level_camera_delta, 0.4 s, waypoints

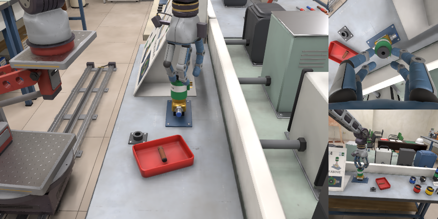R 44 336 683, 1 100 0, 53 0 85, 37, tips 19 -27 146, 18 26 147, -18 26 147, -18 -26 146. Base. Camera 463, -1 54 84, 100 2 0

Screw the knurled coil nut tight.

R503500512499423500487t500508500i500494499m500495500r500508500
